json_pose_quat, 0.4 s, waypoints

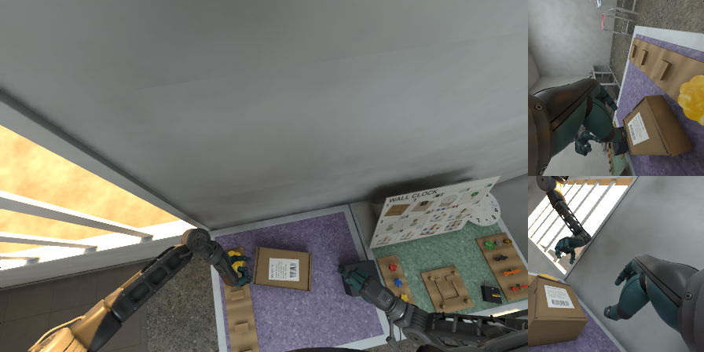R 123 -261 195, 57 46 -68, 54 41 73, 32, tips 15 14 125, 15 80 126, 6 44 74, -10 40 66. L 205 45 165, -3 -74 -68, 100 -3 0, 28, tips 15 -17 125, 15 -77 126, 7 -43 74, -10 -40 66. Base. Head -11 69. Camera 215 -11 989, 36 -7 -93, -20 -98 0
{"right": {"position": [0.123, -0.261, 0.195], "rotation": [0.172, 0.402, 0.823, 0.362], "gripper": 0.032, "thumb": [0.015, 0.014, 0.125], "index": [0.015, 0.080, 0.126], "middle": [0.006, 0.044, 0.074], "ring": [-0.010, 0.040, 0.066]}, "left": {"position": [0.205, 0.045, 0.165], "rotation": [0.278, 0.658, 0.637, -0.291], "gripper": 0.028, "thumb": [0.015, -0.017, 0.125], "index": [0.015, -0.077, 0.126], "middle": [0.007, -0.043, 0.074], "ring": [-0.010, -0.040, 0.066]}, "base": [0.000, 0.000, 0.000], "head": [-0.199, 1.200]}

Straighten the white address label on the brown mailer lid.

{"done": true}
